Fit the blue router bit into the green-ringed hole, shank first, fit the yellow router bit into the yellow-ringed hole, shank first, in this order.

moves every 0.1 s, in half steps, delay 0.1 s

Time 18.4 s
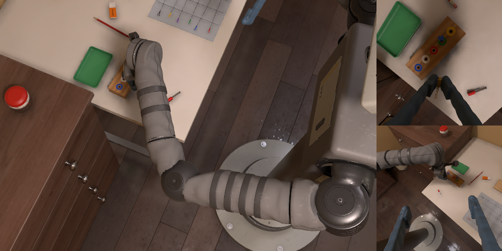C572 R534754415447580471456503590124e590758492 L471839394483598513598515516008e504782305

L498484532532474525500
L497484530532474525500
L499484529532474525500
L497482530532472525500
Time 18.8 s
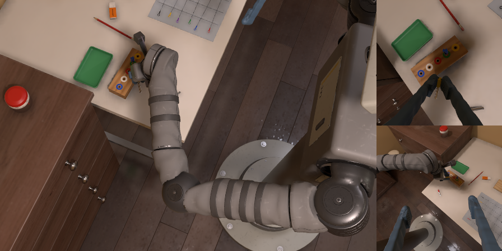C572 R534754415447580471456503590124e590758492 L471836399468591525591523533008e505785301

L499484529532472525500
L497484530532474525500
L499486529532474525500
L496486528532474525500
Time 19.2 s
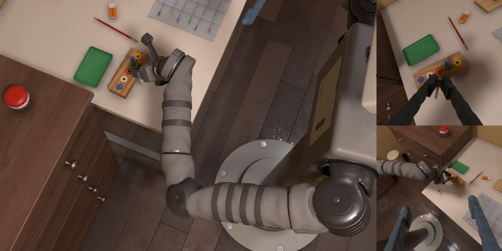C572 R534754415447580471456503590124e590758492 L470833404450579534580529552008e507791299

L499486529532474525500
L498486527532474525500
L498486527532472525500
L498488527532472525500
